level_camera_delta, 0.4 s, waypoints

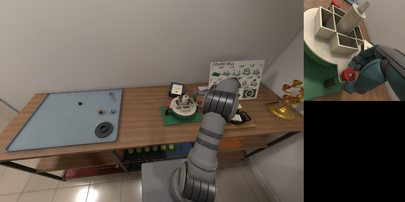R 314 546 503, 0 100 0, -81 0 59, 33, tips 13 16 104, 20 61 105, 5 62 105. Base. Head -6 47. Camera 660, 0 73 68, 100 0 0

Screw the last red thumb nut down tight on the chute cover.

R502502499499504500495t499498500i500492500m500493500 E499500
